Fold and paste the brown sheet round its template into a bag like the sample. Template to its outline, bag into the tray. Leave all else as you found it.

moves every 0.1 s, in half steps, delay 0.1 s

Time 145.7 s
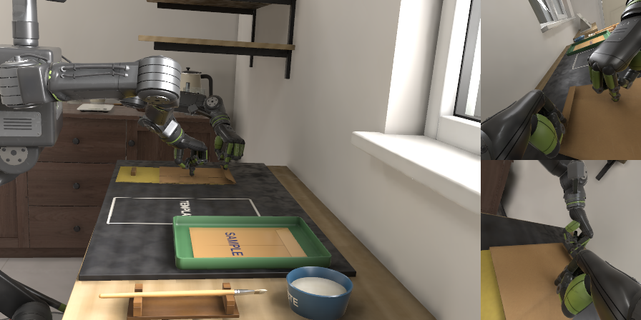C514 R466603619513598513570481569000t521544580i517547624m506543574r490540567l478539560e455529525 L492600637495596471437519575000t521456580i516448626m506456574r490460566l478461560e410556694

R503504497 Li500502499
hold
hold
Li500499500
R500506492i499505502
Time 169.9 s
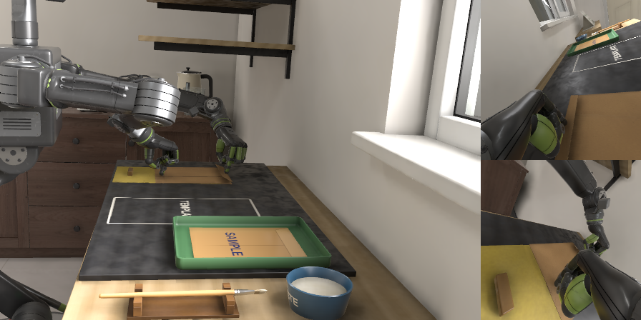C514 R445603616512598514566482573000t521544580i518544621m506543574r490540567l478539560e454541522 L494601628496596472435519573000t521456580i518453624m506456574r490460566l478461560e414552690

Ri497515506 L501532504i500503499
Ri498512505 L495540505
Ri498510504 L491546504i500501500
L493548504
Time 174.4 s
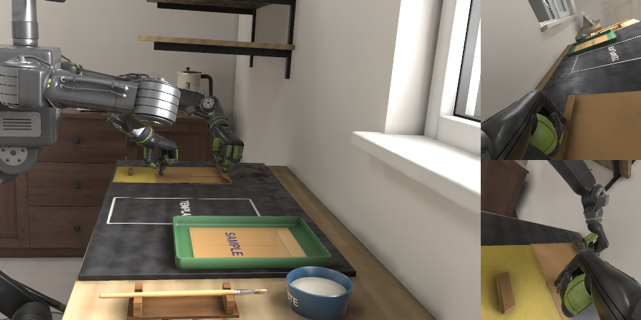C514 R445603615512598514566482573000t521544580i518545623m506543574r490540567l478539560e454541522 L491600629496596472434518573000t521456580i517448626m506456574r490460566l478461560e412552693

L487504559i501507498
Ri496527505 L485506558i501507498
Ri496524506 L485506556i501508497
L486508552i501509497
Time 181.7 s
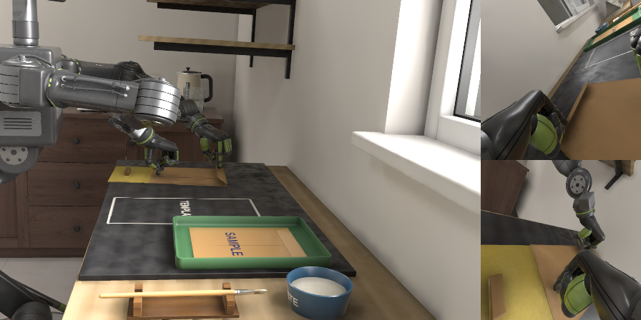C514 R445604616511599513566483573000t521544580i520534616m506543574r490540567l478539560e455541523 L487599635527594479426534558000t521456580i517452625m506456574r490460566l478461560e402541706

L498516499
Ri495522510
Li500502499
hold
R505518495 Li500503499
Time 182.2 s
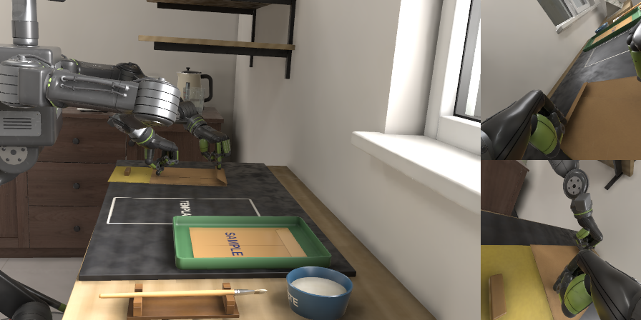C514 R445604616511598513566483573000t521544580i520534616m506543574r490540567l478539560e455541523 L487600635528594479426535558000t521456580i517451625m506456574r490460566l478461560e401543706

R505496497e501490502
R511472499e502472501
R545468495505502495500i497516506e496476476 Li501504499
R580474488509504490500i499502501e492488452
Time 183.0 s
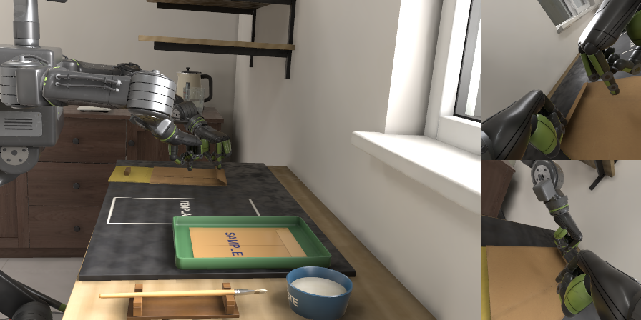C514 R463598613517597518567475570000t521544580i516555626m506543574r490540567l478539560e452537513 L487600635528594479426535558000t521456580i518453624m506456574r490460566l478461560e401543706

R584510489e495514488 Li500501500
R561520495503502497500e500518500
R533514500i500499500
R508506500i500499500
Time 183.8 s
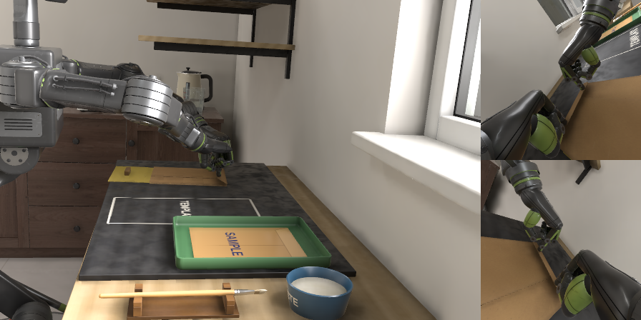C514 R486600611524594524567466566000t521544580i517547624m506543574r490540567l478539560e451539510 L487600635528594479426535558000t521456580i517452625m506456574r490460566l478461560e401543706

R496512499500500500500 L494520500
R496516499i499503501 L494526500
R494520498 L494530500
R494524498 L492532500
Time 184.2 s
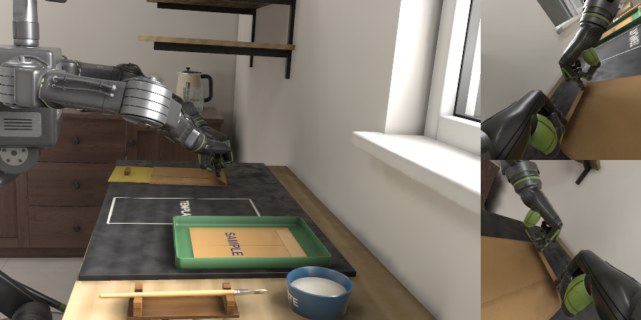C514 R486601611525594524566465566000t521544580i517546624m506543574r490540567l478539560e451540510 L487600635529593478426536558000t521456580i517451625m506456574r490460566l478461560e401543706

R496528499 L492536500
Ri500502501 L494536498
Li500504499
hold
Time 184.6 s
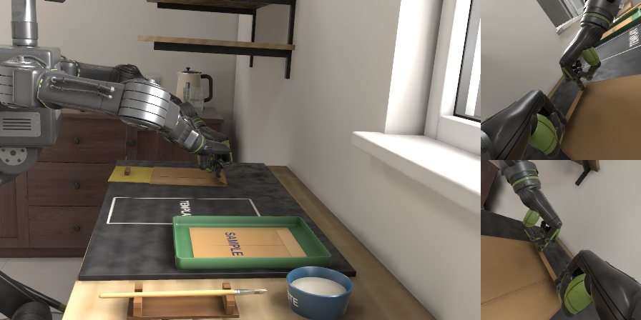C514 R486601611526593525566464566000t521544580i517548624m506543574r490540567l478539560e451541509 L487601635530593478427537557000t521456580i517450625m506456574r490460566l478461560e400544707

Li501505498
R496526499 L496530499
L496516499i500503499
Ri500501500 L498500499
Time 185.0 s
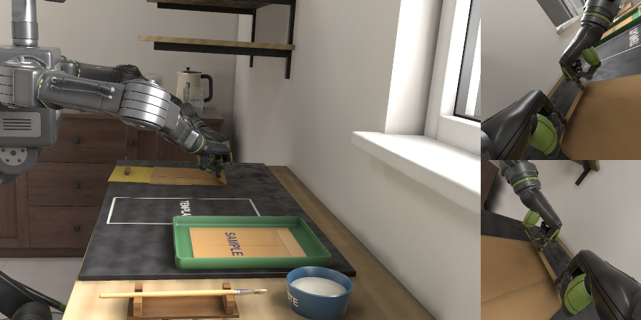C514 R486601611526593525566464566000t521544580i517548625m506543574r490540567l478539560e451541509 L487601635529593478427536557000t521456580i517452625m506456574r490460566l478461560e400544706

L494496498
Ri500499500 L490496499i500504499
L490506499
Ri500498500 L492518500
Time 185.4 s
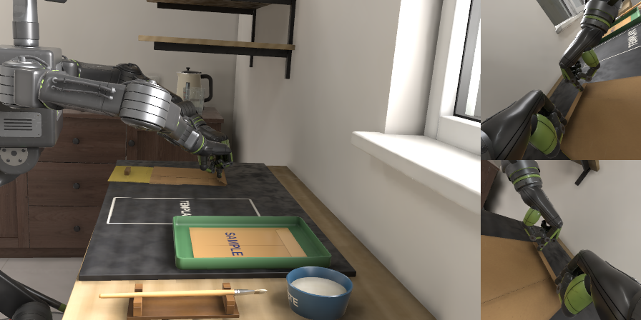C514 R486601611526593525566464566000t521544580i517549625m506543574r490540567l478539560e450541509 L486600634527594479426534558000t521456580i517452625m506456574r490460566l478461560e400543707

R496524499i500499500 L494528500
L494536500i501505498
L494536500
hold
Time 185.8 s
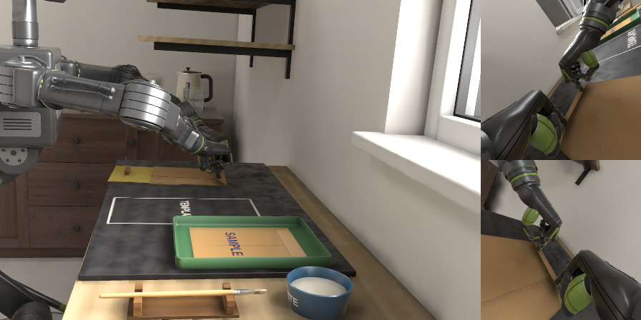C514 R486602611526593525566464566000t521544580i517549625m506543574r490540567l478539560e451542509 L485601635529593478427536557000t521456580i517451625m506456574r490460566l478461560e399545707

Ri500498499 Li501505499
hold
R498520499i500497499 Li501506498
R498506501 Li501507498
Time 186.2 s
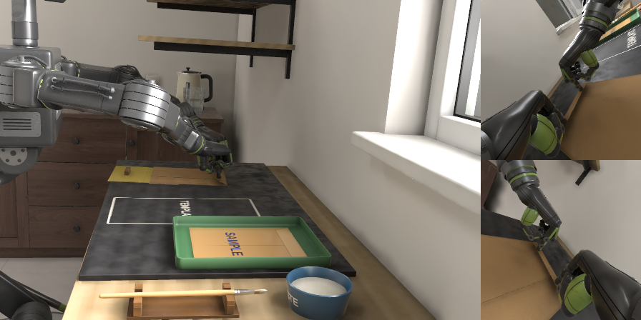C514 R486602611526593525566464566000t521544580i517550625m506543574r490540567l478539560e451542509 L485601635529593478427537557000t521456580i517450625m506456574r490460566l478461560e399545707

R498494501
R495492503 Li501507498
R489496501i500497499
R490506499
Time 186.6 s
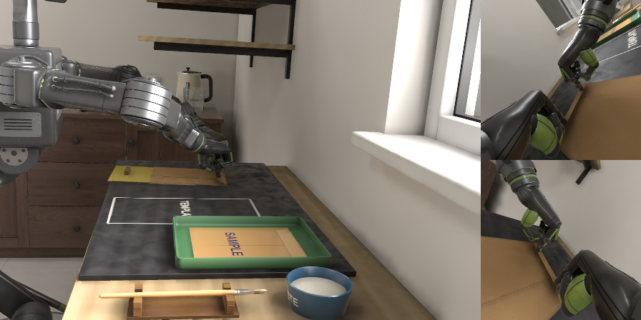C514 R486601611524594524567466566000t521544580i517548625m506543574r490540567l478539560e451540510 L486601635529593478427537557000t521456580i517451625m506456574r490460566l478461560e399545707

R494516498 L492534500
R496522499 L492534500503502505500i501505498
R496530499i500496499e501512504 Li501506498
R496530499
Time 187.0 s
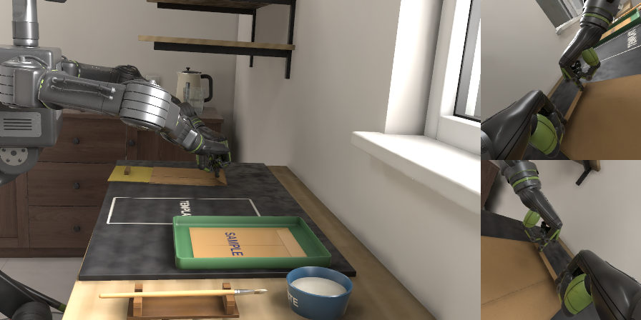C514 R485601611525594524566465566000t521544580i517549625m506543574r490540567l478539560e451542509 L486601634529593478427537558000t521456580i517452624m506456574r490460566l478461560e399545707

Li501506498
Li501505498
Li501506498
R496530499 Li501505498
R496532499i501496498 L494536498i501506498
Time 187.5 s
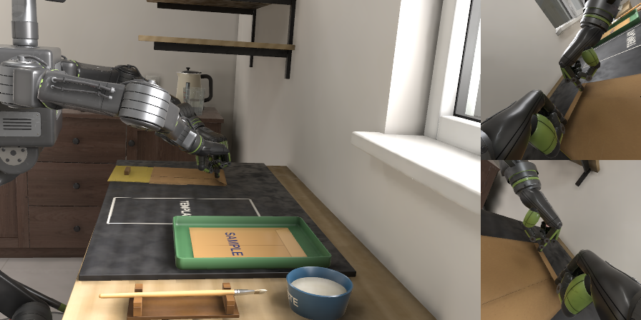C514 R485601611526593525566464566000t521544580i517549625m506543574r490540567l478539560e451542509 L485601634529593478427537558000t521456580i517452625m506456574r490460566l478461560e399545707

R496536499 L494540500i501505498
R496540499i501495498 L494544500i501504499
R496544499i500499500 L494548500
R497548497 L494550500
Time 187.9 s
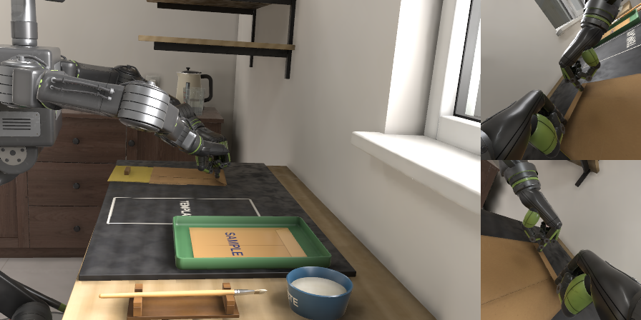C514 R485602611527593525566463566000t521544580i517549625m506543574r490540567l478539560e451542509 L485601634530593478427537558000t521456580i517452624m506456574r490460566l478461560e399545707

R498550499i500497499 L494554500
Ri501494498 L494554498
hold
R498548499
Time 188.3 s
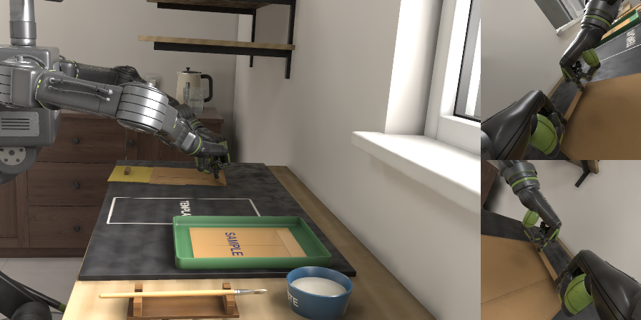C514 R485602611527593526566463565000t521544580i517548625m506543574r490540567l478539560e450543509 L485602635531592477428538557000t521456580i517451625m506456574r490460566l478461560e399546707

Ri501495498
Ri501496498 L496550499
L496534499e508500494
Ri501495498 L498518499e507488496
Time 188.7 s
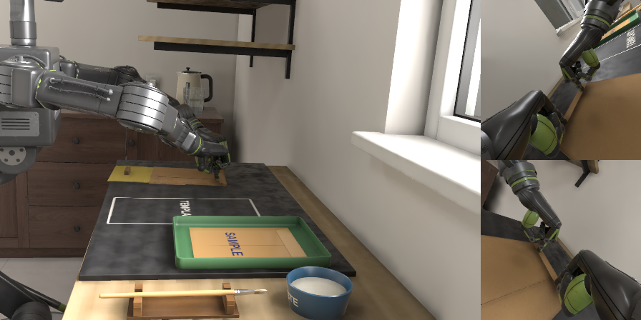C514 R485602611527593526566463565000t521544580i517548624m506543574r490540567l478539560e450543509 L485602635531592477428538557000t521456580i517451625m506456574r490460566l478461560e399546707

L499504498
Ri501495498 L494496498i501506497
Ri501494498 L492500500
L492510500
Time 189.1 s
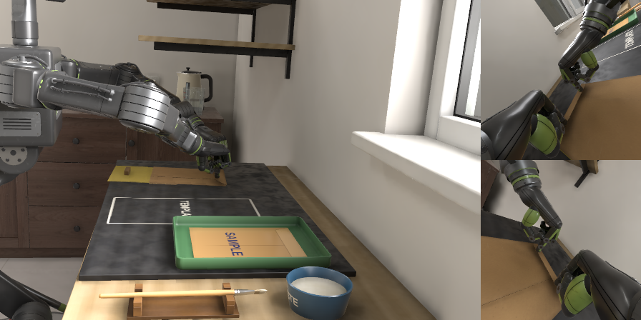C514 R485601611527593526566462565000t521544580i517547624m506543574r490540567l478539560e450543509 L484600634528594479427535558000t521456580i518454624m506456574r490460566l478461560e400543707

L498524501i500503498
Ri501496498 L500536500i501504498
L499548502
R497548497i501497498 L498558501i500502499
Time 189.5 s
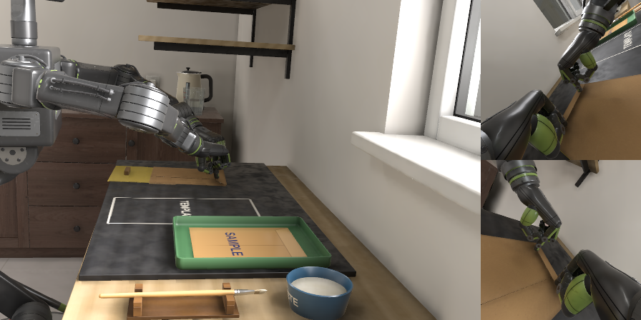C514 R485602611527593526566463565000t521544580i517547624m506543574r490540567l478539560e450543509 L483601634529593478427536558000t521457580i518456623m506456574r490460566l478461560e399544708

L497558503i500500499
L497558503i500499500
Li499498500
Ri500498499 Li499497501
R496542499 Li499496501
R498528499 Li499495501
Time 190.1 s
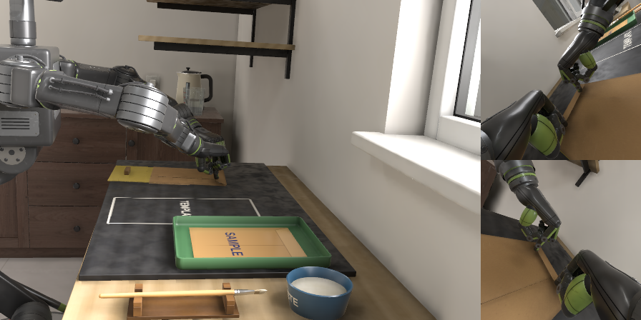C514 R485602611527593526566463565000t521544580i517547624m506543574r490540567l478539560e450543509 L483601634531592477428538558000t521457581i518457623m506456574r490460566l478461560e398546708

R498512499 Li499495501
R498500501i500498499 Li498493502
R496492501 Li498492502
R496498501 Li498491502
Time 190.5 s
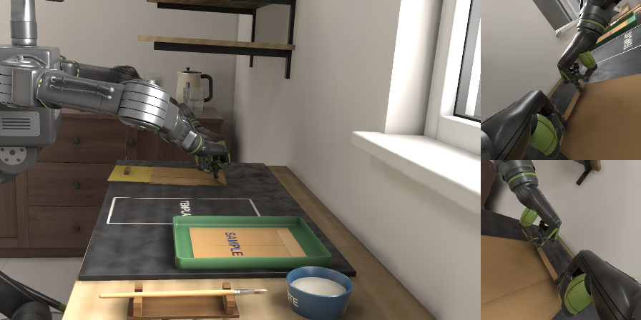C514 R485602611525594524567465566000t521544580i517547624m506543574r490540567l478539560e451542510 L484601634531592477428538558000t521457581i518457623m506456574r490460566l478461560e398546708

R498508499 Li498490502
R500522500i499504501
R502528499e499514502 Li498489503
R504532499e500516506
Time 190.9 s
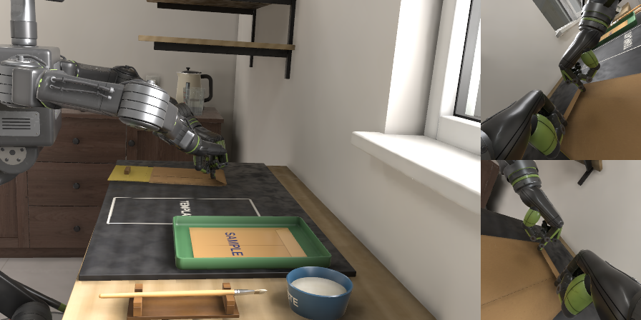C514 R483602611525594524566466566000t521544580i518545623m506543574r490540567l478539560e451543510 L483601634531592477428538558000t521457581i518456623m506456574r490460566l478461560e398546708

R504534499i500502501e500516506 Li497488503
R505536497i499505502 Li497487503
Li497486503
R504538499i499503501 Li497486503
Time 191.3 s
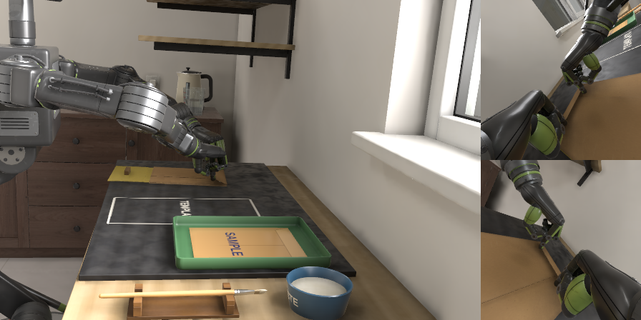C514 R483603611526593525566464566000t521544580i518545624m506543574r490540567l478539560e451543510 L483601634531592477428538558000t521456580i517454624m506456574r490460566l478461560e398546708

Ri499503501 Li497486503
Ri499504501 Li497486503
hold
hold
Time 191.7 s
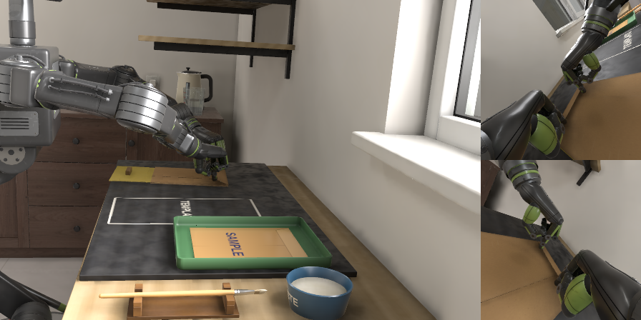C514 R483604611526593525566464566000t521544580i517547624m506543574r490540567l478539560e450544510 L483601635531592477428539558000t521456580i517450625m506456574r490460566l478461560e398546708

R496514499i499504501
R492494498
R502482501i499504501
R509506498500500500500i499504501 L504502501500500500500
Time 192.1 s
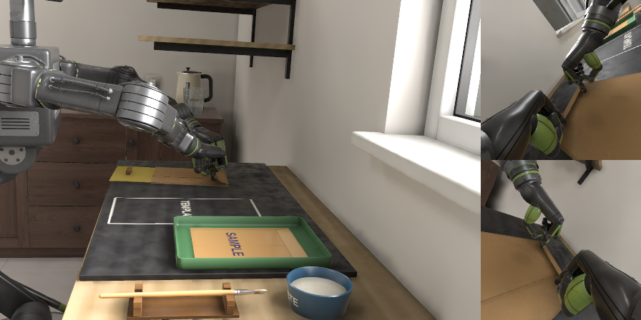C514 R483604610525594524567465566000t521544580i517549625m506543574r490540567l478539560e450543509 L483601635531592477428539557000t521456580i517450625m506456574r490460566l478461560e398546708

Ri500502501 L504502501
Ri500501500 Li498492501
R501504498500500500500i500501500 Li498491501
Ri500499500 Li498491501
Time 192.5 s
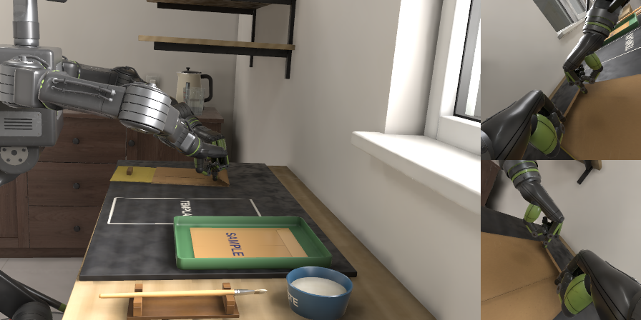C514 R484603610525594524567465566000t521544580i517549625m506543574r490540567l478539560e450543509 L484600635532592476429540557000t521456580i516445626m506456574r490460566l478461560e397546709

R499500498i499502501 Li498492501
R496486499
R500474500499500502500i500498499 Li498494501
R510476501 L501510498i499496500
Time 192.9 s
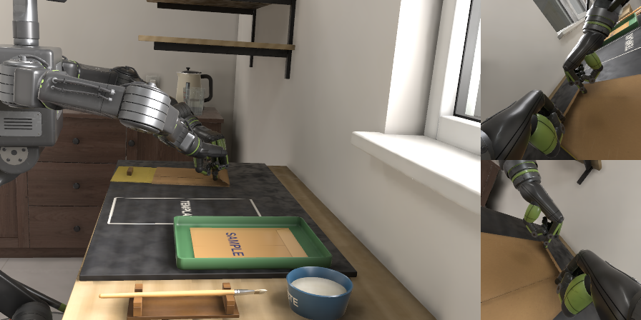C514 R483602610525594524567465566000t521544580i517551625m506543574r490540567l478539560e450542508 L484600635532592476429540557000t521456580i516442627m506456574r490460566l478461560e397546709

R515488500 Li499497500
R513502499i500502501 Li499499500
R509512498i500502501 Li500500499
R504518499e501504502 Li500500499
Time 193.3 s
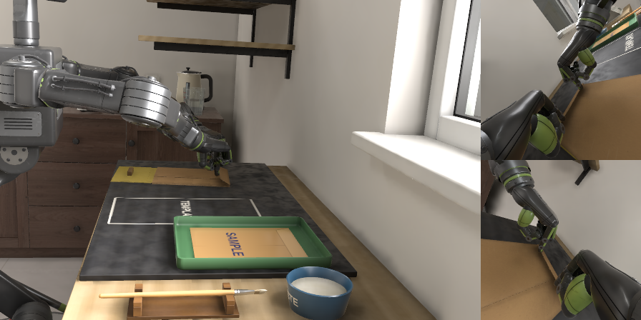C514 R486600610524594524567466566000t521544580i518546624m506543574r490540567l478539560e450540509 L484600635532592476429540557000t521456580i516443627m506456574r490460566l478461560e397546709

R502518499i499503501 Li500501499
Li500502499
Ri499504501 Li500503499
Li500504498
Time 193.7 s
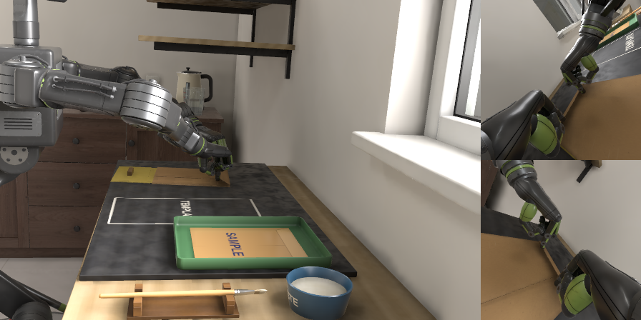C514 R486603610524594524567466566000t521544580i518545624m506543574r490540567l478539560e451541509 L484600634532592476429540557000t521456580i516444627m506456574r490460566l478461560e397546709

Ri499504501 Li500505498
R500498500 L500508500503500505500i501505498
L507498498507500512500i501506498
Ri499505502 L513492497509498515500i501506498
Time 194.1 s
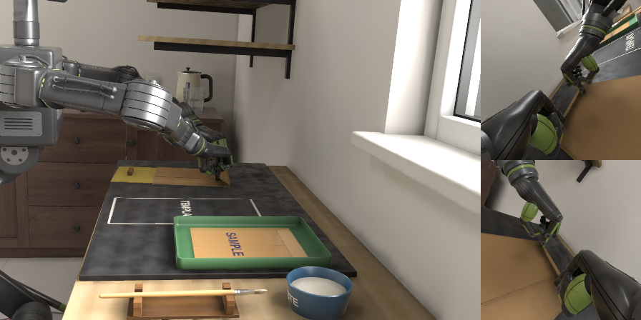C514 R486603610524594524567466566000t521544580i518546624m506543574r490540567l478539560e451541509 L485600634532592476428540557000t521456580i516446626m506456574r490460566l478461560e397545708

L515500500
Ri500502501 L513506499i500499500
L504516499i500499500
Ri500499500 L498516499
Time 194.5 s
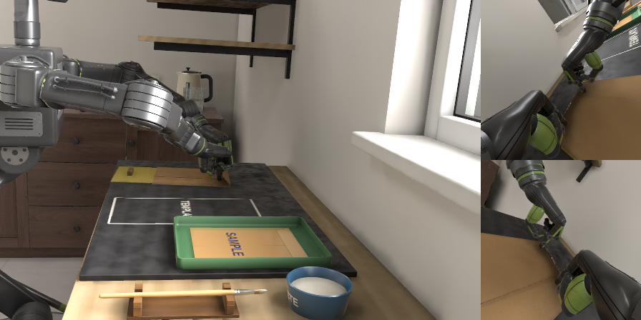C514 R487603610524594524567466566000t521544580i517550625m506543574r490540567l478539560e451541509 L488601634526594480426533558000t521456580i518454624m506456574r490460566l478461560e402541706

Ri500499500 L496510501i500499500
Li500499500
L498502499
hold
R498500499 L496492499
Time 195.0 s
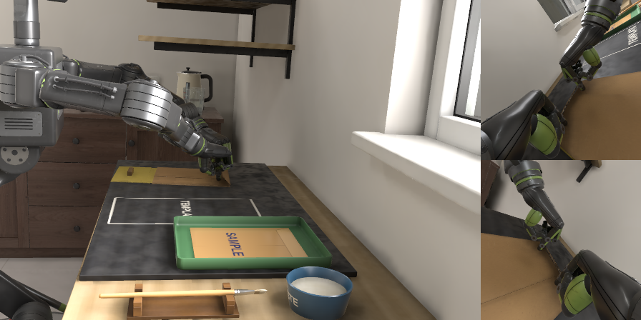C514 R486603610524594524567466566000t521544580i517547624m506543574r490540567l478539560e451541509 L488602634526594480426533558000t521456580i518455624m506456574r490460566l478461560e402543705

R498506499 L492470498
R498510499 L501454498499500498500
R499514498 L525468498i500499500
R499518498 L537492499e526488478
